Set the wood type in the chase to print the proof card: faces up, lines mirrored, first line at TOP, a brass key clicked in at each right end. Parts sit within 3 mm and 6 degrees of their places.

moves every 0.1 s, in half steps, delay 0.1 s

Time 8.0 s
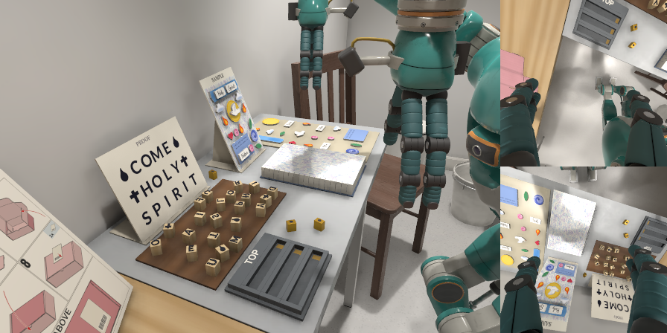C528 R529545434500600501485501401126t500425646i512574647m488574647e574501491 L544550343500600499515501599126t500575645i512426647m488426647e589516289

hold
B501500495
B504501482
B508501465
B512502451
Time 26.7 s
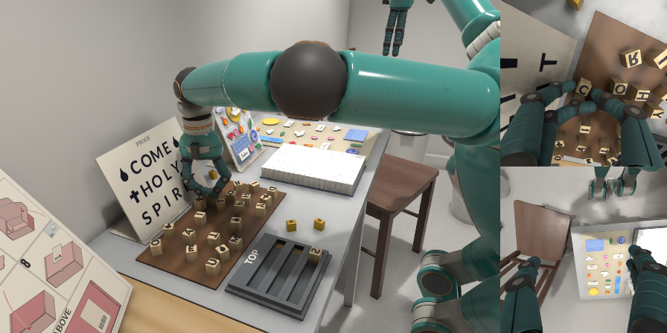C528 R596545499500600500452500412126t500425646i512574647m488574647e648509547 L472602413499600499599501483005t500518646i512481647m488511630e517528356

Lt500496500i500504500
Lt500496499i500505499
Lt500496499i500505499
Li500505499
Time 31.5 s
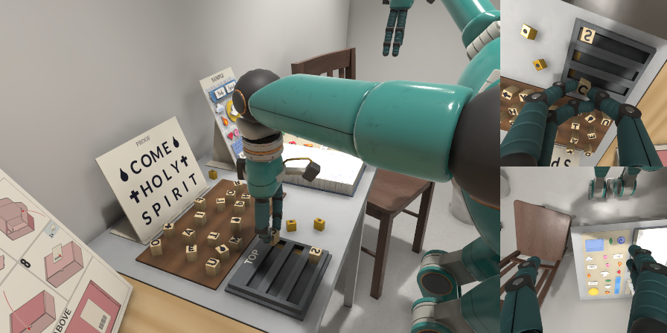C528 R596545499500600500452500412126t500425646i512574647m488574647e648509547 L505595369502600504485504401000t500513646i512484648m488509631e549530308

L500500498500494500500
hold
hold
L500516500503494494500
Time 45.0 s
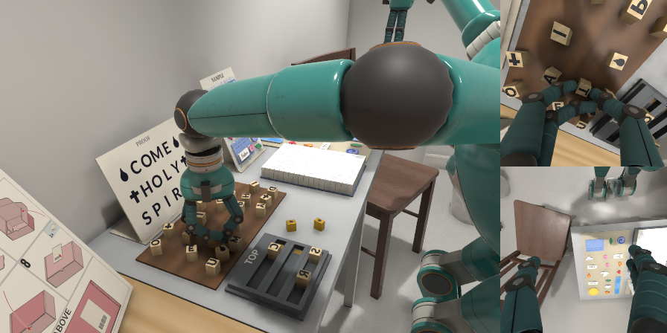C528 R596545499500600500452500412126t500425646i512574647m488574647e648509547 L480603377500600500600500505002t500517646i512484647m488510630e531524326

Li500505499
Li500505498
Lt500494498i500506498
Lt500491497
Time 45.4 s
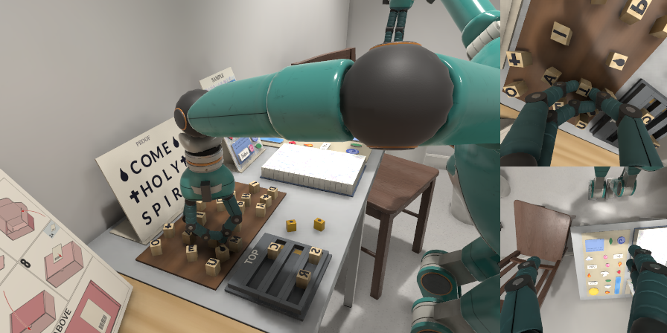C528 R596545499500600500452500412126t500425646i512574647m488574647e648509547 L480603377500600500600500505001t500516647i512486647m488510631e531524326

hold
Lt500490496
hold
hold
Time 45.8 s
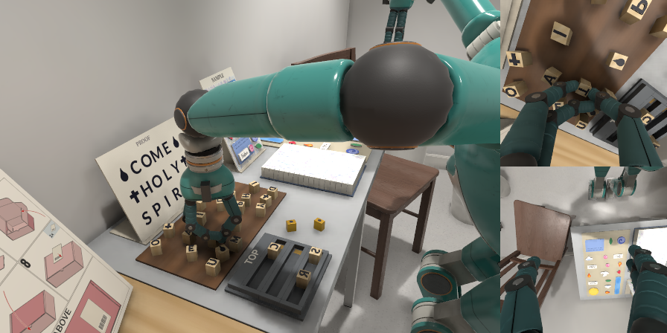C528 R596545499500600500452500412126t500425646i512574647m488574647e648509547 L480603377500600500600500505000t500514646i512485647m488509631e531524326

L500488500
L500476500
L500464500
L502460498500498500500
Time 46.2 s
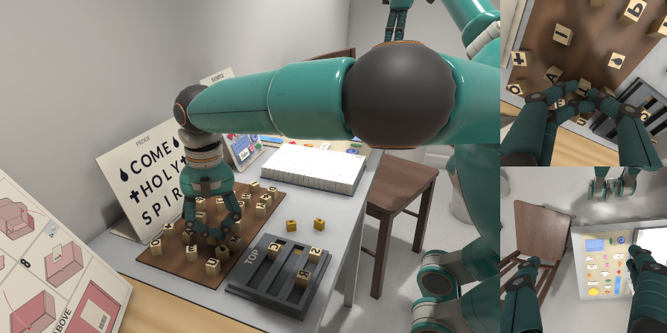C528 R596545499500600500452500412126t500425646i512574647m488574647e648509547 L480599377499600500600501505000t500513646i512485647m488509631e532524326

L507472493500484500500
L513488487500466500500
L520496480500444500500
L527496473500428500500
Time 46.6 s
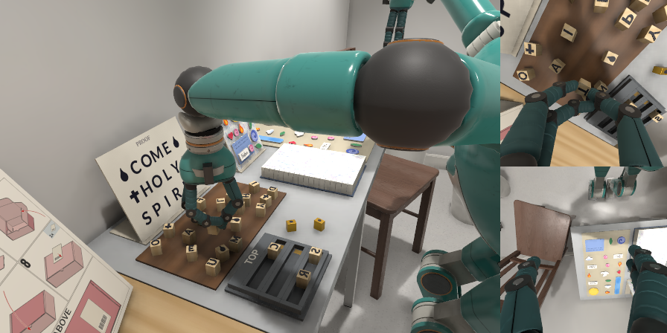C528 R596545499500600500452500412126t500425646i512574647m488574647e648509547 L482594375499600500597501524000t500513646i512485647m488509631e535524322

L529496471498424500500
L529498473498422500500
L531500471498420500500
L531498471500422500500
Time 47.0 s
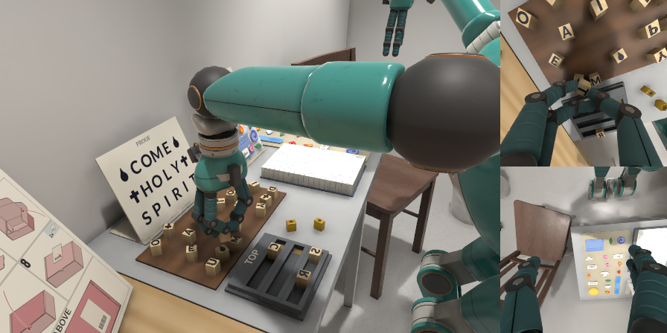C528 R596545499500600500452500412126t500425646i512574647m488574647e648509547 L489594369499600499568502573000t500513646i512485647m488509631e541526315

L529498471500422500500
L529500471498420500500
L529500473498422500500
L529500471498422500500e527516475
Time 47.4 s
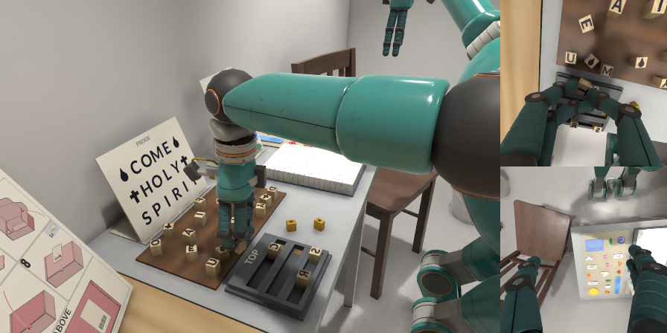C528 R596545499500600500452500412126t500425646i512574647m488574647e648509547 L495593362499600498514502599000t500513646i512485647m488509631e547528309

L529500471498422500500e529520475
L529502473498422500500e529518477
L531504471498420500500e531518477
L531502471498420500500
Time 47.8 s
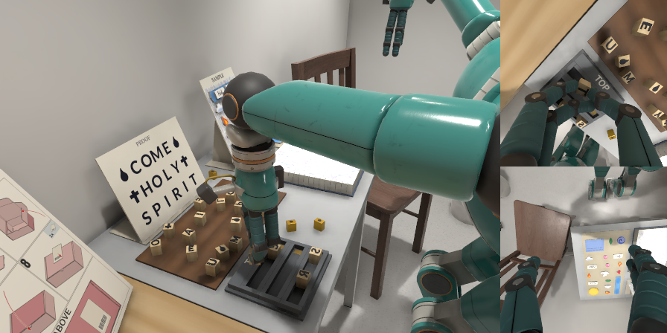C528 R596545499500600500452500412126t500425646i512574647m488574647e648509547 L502594356501600497456503590000t500513646i512485647m488509631e554533304

L529502471498422500500
L529502471498422498500
L529504473500420498500
L529504473500424500500e536520482
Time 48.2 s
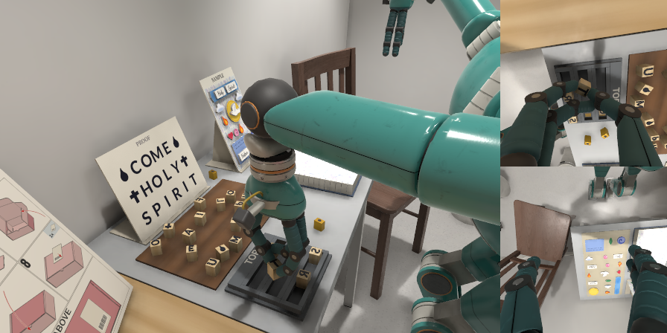C528 R596545499500600500452500412126t500425646i512574647m488574647e648509547 L509594350503600497413504549000t500513646i512485647m488509631e562535299

L522504478498442500500e528516487
L514504485498462500500e517512492
L507502495500480498500e506506497
hold
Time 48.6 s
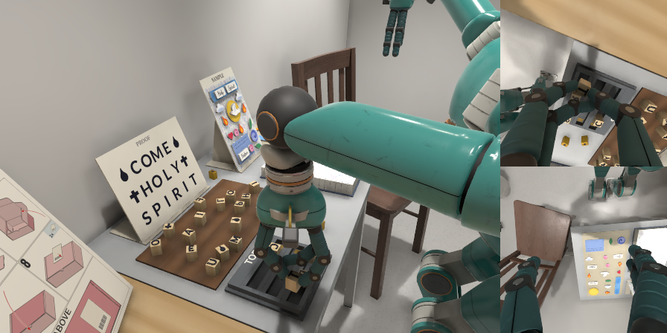C528 R596544499500600500452500412126t500425646i512574647m488574647e648508547 L513595346503600498401504512000t500513646i512485647m488509631e566538297

hold
hold
L498504498496498502500
L498510496494494503500
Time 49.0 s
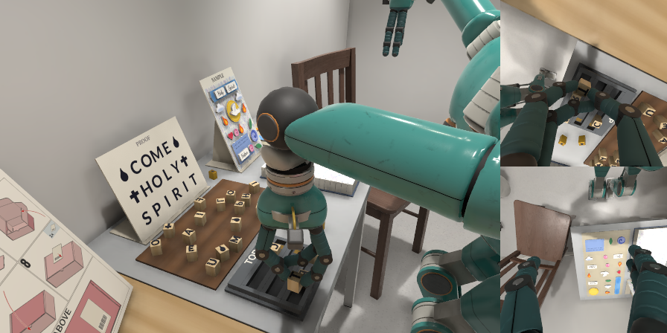C528 R596545499501600500452500412126t500425646i512574647m488574647e648509547 L513595346504600498401504510000t500513646i512485647m488509631e566538297

L498518498
L498524500
L498526500
L500524498
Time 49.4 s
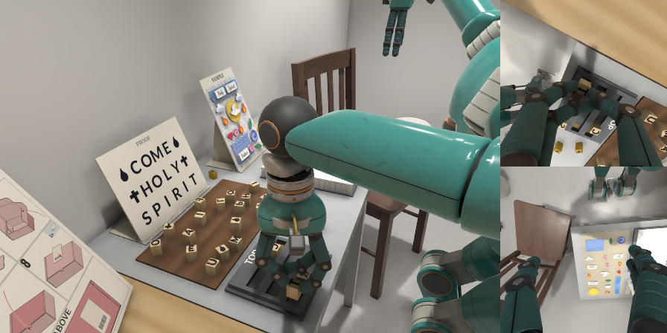C528 R596545499500600500452500412126t500425646i512574647m488574647e648509547 L513599345503600496400503508000t500513646i512485647m488509631e565537297

L500514498
L500504500
hold
hold
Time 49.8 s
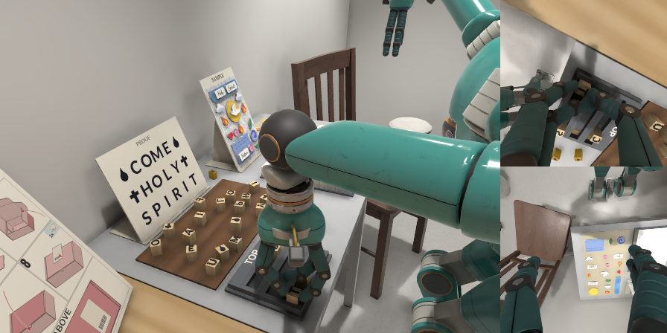C528 R596545499500600500452500412126t500425646i512574647m488574647e648509547 L513602345503600496400503508000t500513646i512485647m488509631e565537297

Lt500503499i500497500
hold
Lt500503499
Lt500505500i500497500
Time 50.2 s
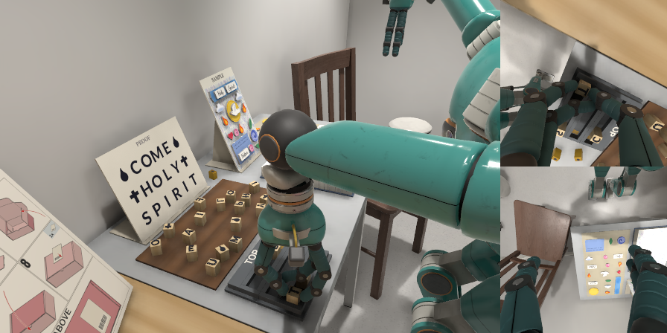C528 R596545499500600500452500412126t500425646i512574647m488574647e648509547 L513602345503600496400503508003t500516645i512482647m488510630e566537297

Lt500503501i500498500
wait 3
Lt500499499
hold
hold
L500480500
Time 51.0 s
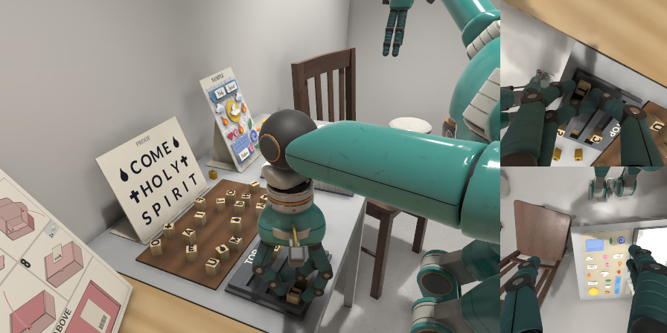C528 R596545499500600500452500412126t500425646i512574647m488574647e648509547 L513602345503600496400503508006t500519645i512480647m488511630e566537297

L498462504t500501501
L486470515500506500500
L471486527500514500500i500500499
L453494543502524502500e447486526
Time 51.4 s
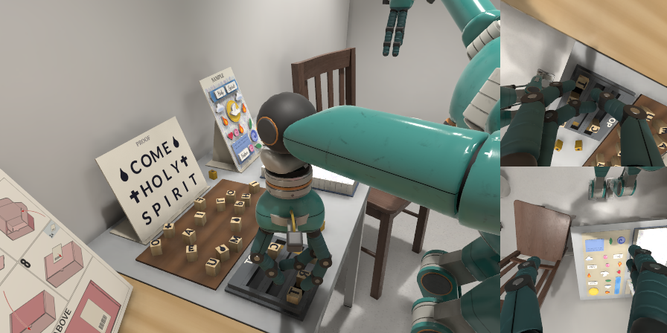C528 R596545499500600500452500412126t500425646i512574647m488574647e648509547 L511596347503600496401503511007t500519646i512480647m488511630e562535299

L442496554504532502500
L437498560504534502500
L435502559504532502500
L435506559504532500500
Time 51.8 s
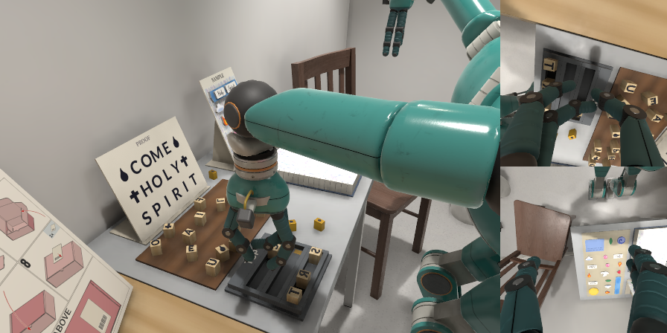C528 R596545499500600500452500412126t500425646i512574647m488574647e648509547 L498596359501600497406502534007t500520646i512480646m488511630e547529309

L440508556504532500500
L453508543502526502500
L469506529502516502500
L484502514502508502500
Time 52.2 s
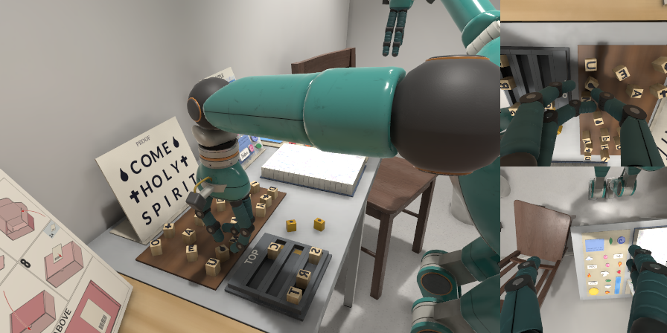C528 R596545499501600500452500412126t500425646i512574647m488574647e648509547 L486597370500600499415501553007t500520646i512480646m488511630e537525319

hold
L500500500
hold
L500502500
L502512498
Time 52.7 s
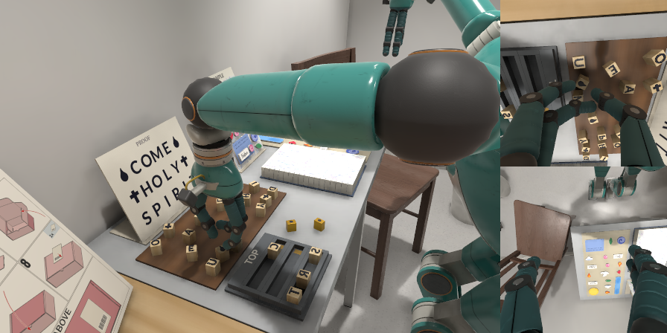C528 R596545499500600500452500412126t500425646i512574647m488574647e648509547 L485597371500600500417500555007t500520646i512480646m488511630e536525320

L502522498
L502526498
L500522500
L500514500
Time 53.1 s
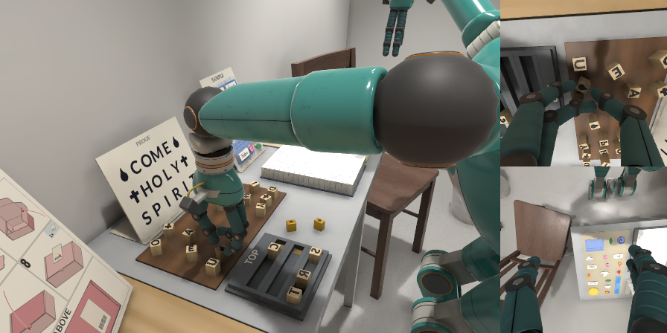C528 R596545499500600500452500412126t500425646i512574647m488574647e648509547 L485602370500600500416500555007t500520646i512480646m488511630e536526320

hold
hold
hold
Lt500495500i500503501
hold
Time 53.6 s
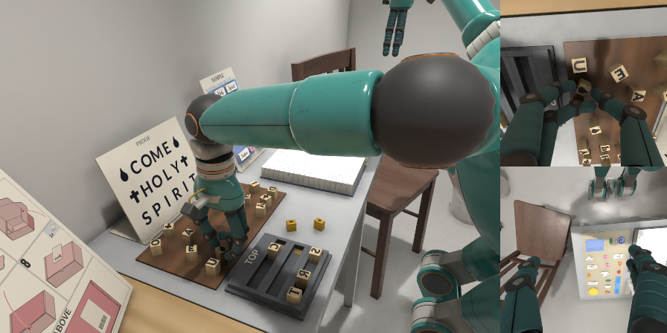C528 R596545499500600500452500412126t500425646i512574647m488574647e648509547 L485603370500600500416500555006t500519646i512481647m488511630e536526320

Lt500495500i500504500
Lt500496499i500505499
Li500505499
Li500505499
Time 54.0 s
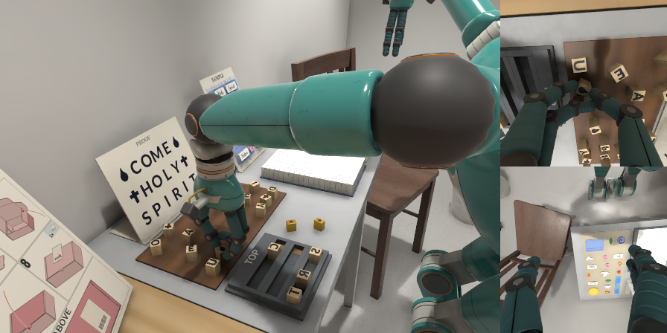C528 R596545499500600500452500412126t500425646i512574647m488574647e648509547 L485603370500600500416500555001t500516646i512485647m488510630e536526320

Lt500495499i500505499
Lt500493498
Lt500492498
Lt500491497
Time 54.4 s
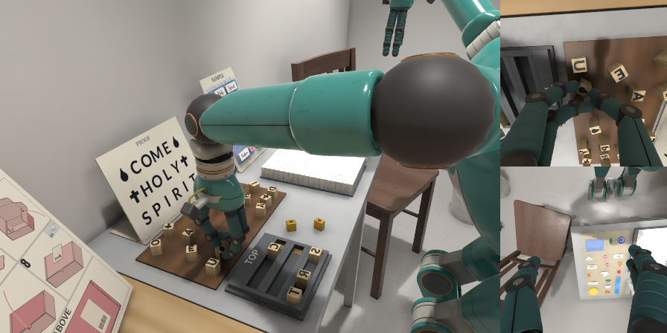C528 R596545499500600500452500412126t500425646i512574647m488574647e648509547 L485603370500600500416500555000t500514646i512485647m488510631e536526320

Lt500491496
Lt500491496
L500498500
L500488500
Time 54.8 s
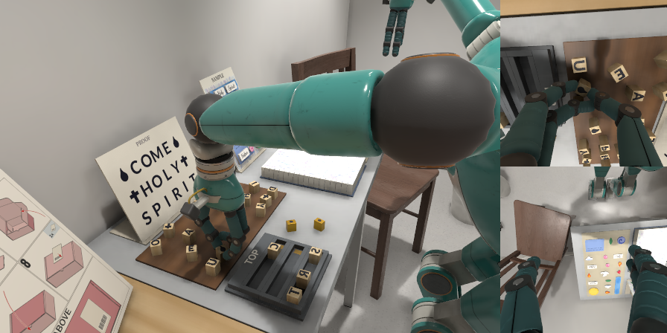C528 R596545499500600500452500412126t500425646i512574647m488574647e648509547 L485603370500600500416500555000t500513646i512484647m488509631e536526320

L500476500
L500464500
L502460498500498498500
L514470483500486498500
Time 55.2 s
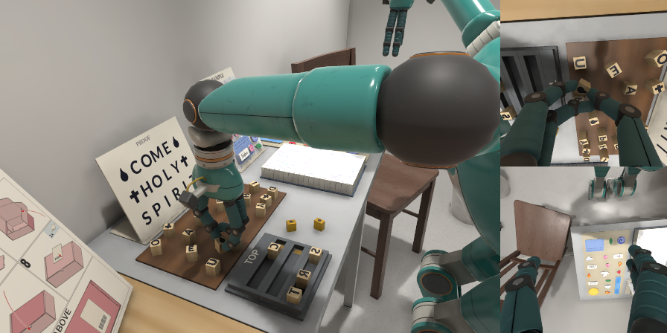C528 R596545499500600500452500412126t500425646i512574647m488574647e648509547 L485596370500600500416500554000t500513646i512484647m488509631e537525319

L526484463498470498500
L543494438498454498500
L552500425496444498500
L545504438496452498500
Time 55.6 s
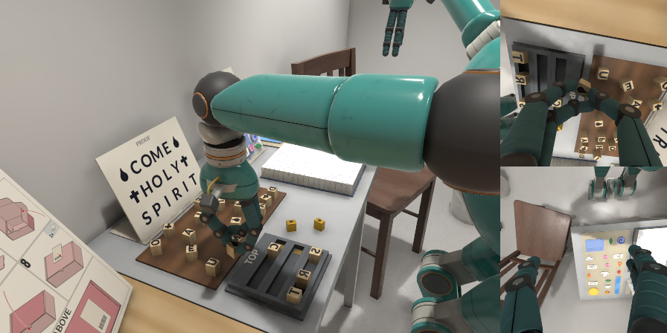C528 R596545499500600500452500412126t500425646i512574647m488574647e648509547 L494594358501600499403502525000t500513646i512484647m488509631e547528309

L528508461498468498500e535522470
L514506481500484498500
L505502494
hold
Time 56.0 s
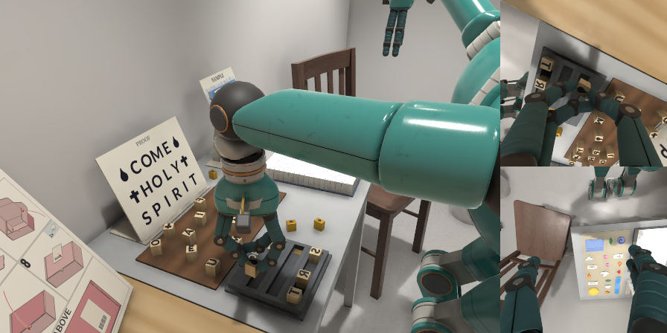C528 R596545499500600500452500412126t500425646i512574647m488574647e648509547 L498595353502600499401502510000t500513646i512484647m488509631e552532305

hold
L496504502494496495500
L494510501491490493500
L496518500
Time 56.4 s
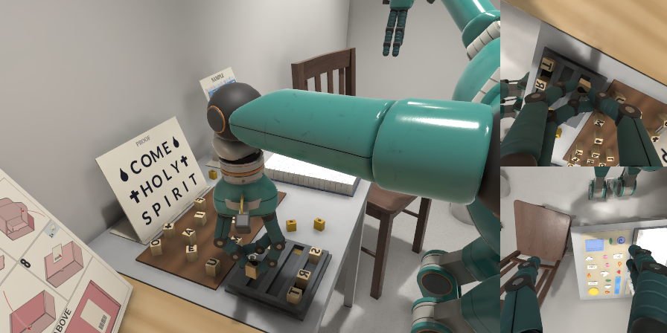C528 R596545499500600500452500412126t500425646i512574647m488574647e648509547 L497596353505600495400506506000t500513646i512484647m488509631e550530307

L500524500498498500500
L500526500
L500524500
L500514500
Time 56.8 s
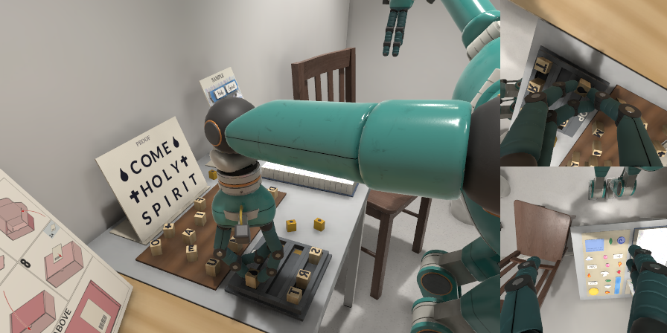C528 R596545499500600500452500412126t500425646i512574647m488574647e648509547 L497601353506600495400506505000t500513646i512484648m488509631e549530308

hold
hold
Lt500504499i500498500
Lt500503499i500496500
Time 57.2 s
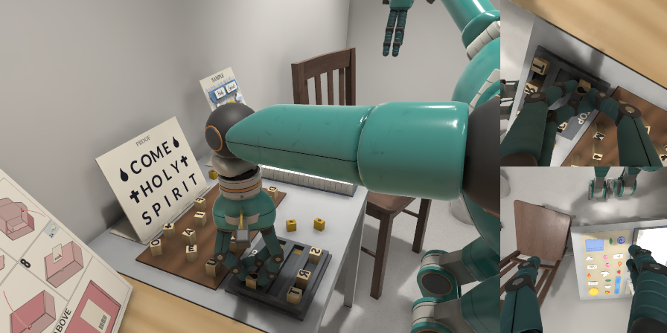C528 R596545499500600500452500412126t500425646i512574647m488574647e648509547 L497602353505600495400506505000t500514646i512484648m488509631e549530307

Lt500503499
Lt500504500i500498500
hold
Lt500502501
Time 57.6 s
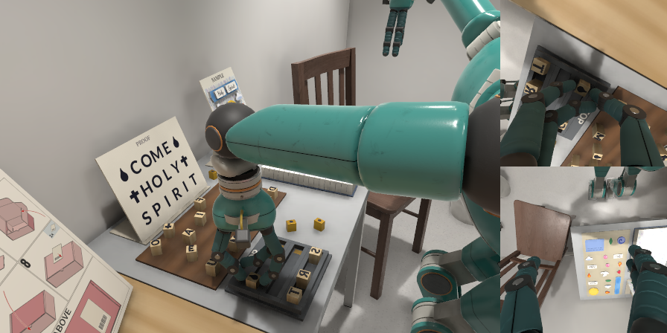C528 R596545499500600500452500412126t500425646i512574647m488574647e648509547 L497602353505600495400506505006t500519645i512480648m488511630e549530307

Li500500499
hold
Lt500499500
hold
Lt500499499
Lt500499499
L500498500
L500482500t500501500
L498466502500502500500
L489470509500514500500
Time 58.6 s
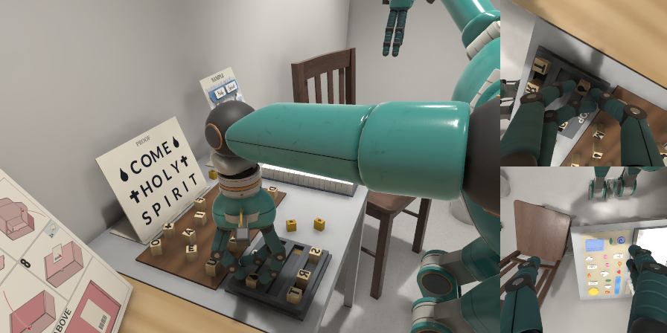C528 R596545499501600500452500412126t500425646i512574647m488574647e648509547 L497599353505600495400506505006t500519645i512481647m488511630e549530307

L474486519502530502500
L458494532504548502500
L448496539504560502500
L443498542504564502500
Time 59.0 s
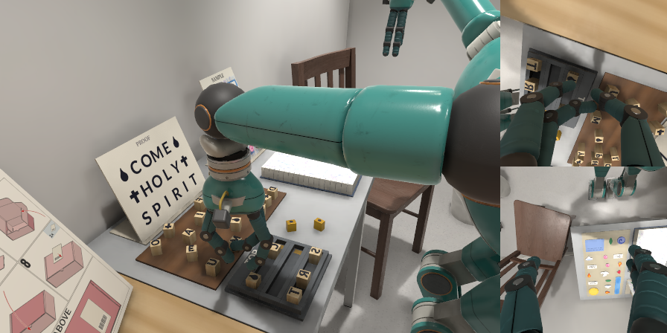C528 R596545499500600500452500412126t500425646i512574647m488574647e648509547 L490596358503600495406504533006t500519645i512481647m488511630e542527313

L441502542506566503500
L441506542506568501500e458482552
L443508540506566501500
L456506531504550502500
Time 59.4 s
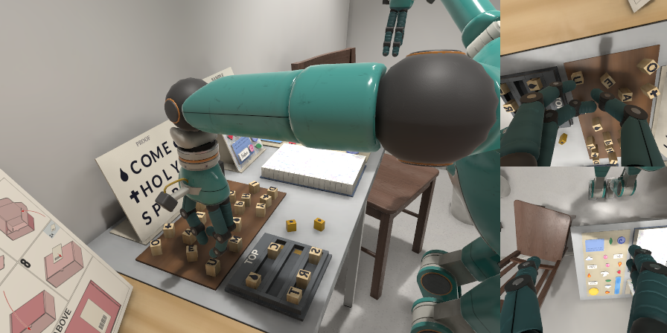C528 R596545499501600500452500412126t500425646i512574647m488574647e648509547 L477596367501600498434502575006t500519645i512481647m488511630e533523325

L474508519502532502500
L487502511502516500500
L496500504502506500500
hold
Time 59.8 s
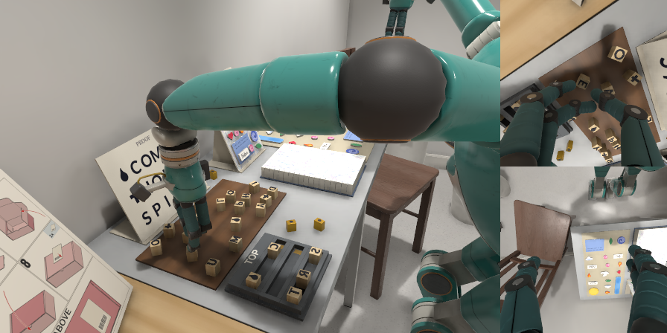C528 R596545499500600500452500412126t500425646i512574647m488574647e648509547 L472597371501600500451501587006t500519645i512481647m488511630e530523328

hold
L500512496
L500524496498498502500
L500526496
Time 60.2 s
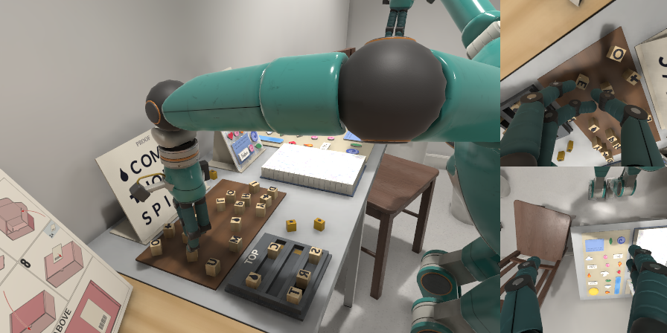C528 R596545499500600500452500412126t500425646i512574647m488574647e648509547 L472599371500600500451500587006t500519645i512481647m488511630e530524328

L500522500
L500512500
hold
L500500500
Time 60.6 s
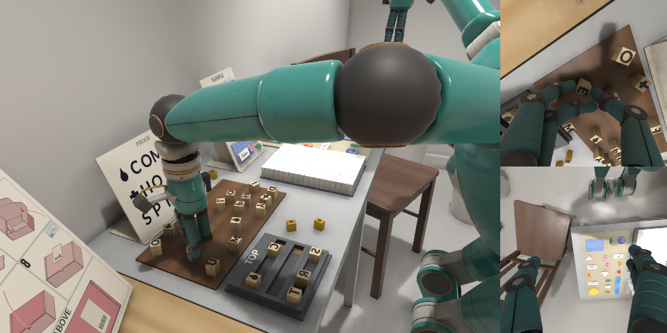C528 R596545499500600500452500412126t500425646i512574647m488574647e648509547 L472603370500600499451501587006t500519645i512481647m488511630e530525328

hold
Lt500497501i500503501
Li500504500
Lt500496501i500504500
Lt500495500i500505499
Li500505499
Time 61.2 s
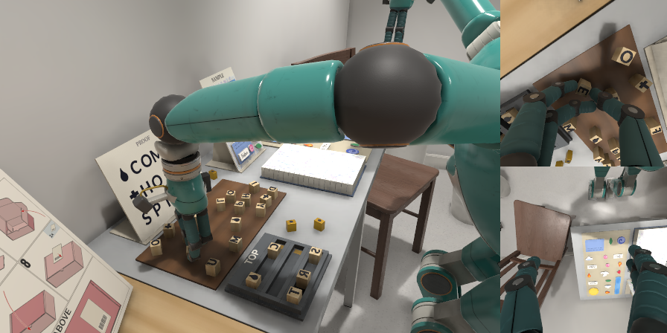C528 R596545499500600500452500412126t500425646i512574647m488574647e648509547 L472603370499600499450500587002t500517646i512484647m488510630e530525328

Lt500496499i500505499
Lt500494498i500505499
Lt500491497
Lt500491496
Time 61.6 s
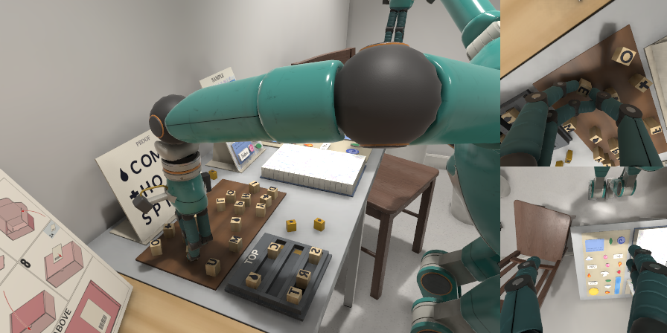C528 R596545499500600500452500412126t500425646i512574647m488574647e648509547 L472603370499600499451500587001t500515646i512486647m488510631e530525328

Lt500490496
hold
hold
L500490500
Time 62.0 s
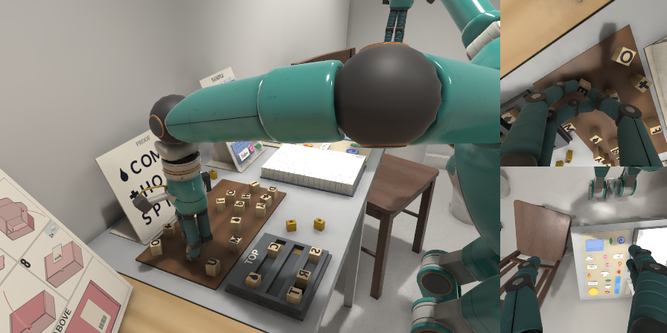C528 R596545499500600500452500412126t500425646i512574647m488574647e648509547 L472603370499600499451500587000t500513646i512485647m488509631e530525328

L500476500
L500464500
L502460498500502500500
L509470495500518500500
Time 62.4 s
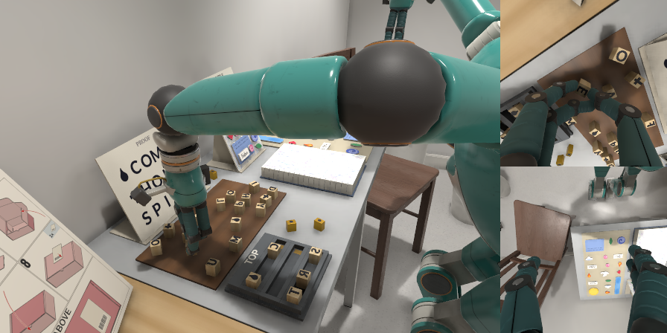C528 R596545499500600500452500412126t500425646i512574647m488574647e648509547 L472597370499600499451500587000t500513646i512484648m488509631e531524327

L517486492500536498500
L526494485498558500500
L534496480498574500500
L539496478498580500500
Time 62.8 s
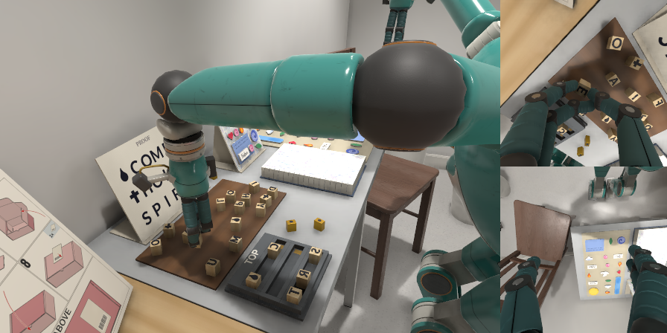C528 R596545499501600500452500412126t500425646i512574647m488574647e648509547 L476594368499600499483501598000t500513646i512484648m488509631e535525322

L539498478498582502500
L537500478498582502500
L537500478498582500500
L537500478498582500500
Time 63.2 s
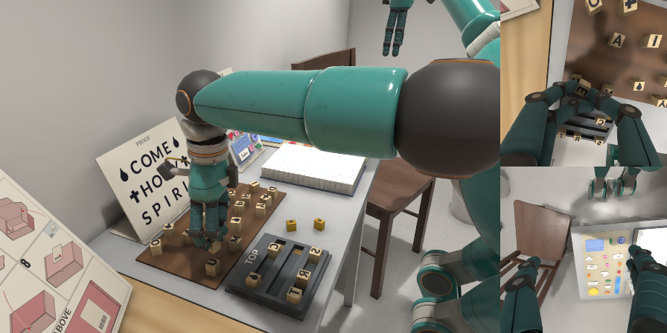C528 R596545499500600500452500412126t500425646i512574647m488574647e648509547 L485593363497600498544503590000t500513646i512484648m488509631e542527314

L537500476498582502500
L539502476500582502500
L539502478500582502500e540520466
L537504478500582502500e540526468
